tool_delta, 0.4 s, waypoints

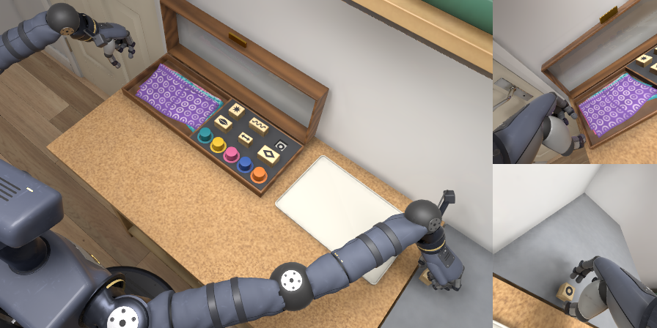R 473 1028 304, 0 100 0, 74 0 -68, 43, tips 15 18 125, 24 76 125, 6 76 126, -10 40 66, -21 39 60. L -326 913 874, 7 100 -5, -64 0 -77, 19, tips 15 -23 124, 15 -70 126, 6 -43 74, -10 -41 66, -21 -39 60. Base. Camera 1081, 2 86 51, 100 -2 0

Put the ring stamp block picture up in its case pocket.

R501501520500500500501t500500500r500500500l500501500 L500500500500500500499t500499500i500500500m500500500r500500500l500500500 B500500500
